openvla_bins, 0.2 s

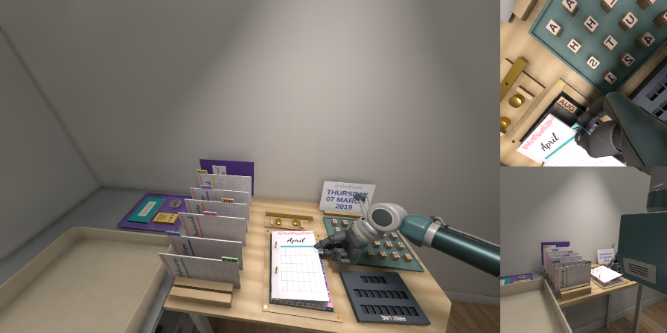R 227 266 548, -89 33 32, 45 77 45, 0, tips 15 41 124, 23 54 125, 8 54 125, -10 43 56, -22 42 51. Base. Camera 581, 0 -84 -55

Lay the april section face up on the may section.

129 129 129 127 133 133 0 127 115 133 129 135 130 130 136 132 128 128 128 128 128 128 128 128 128
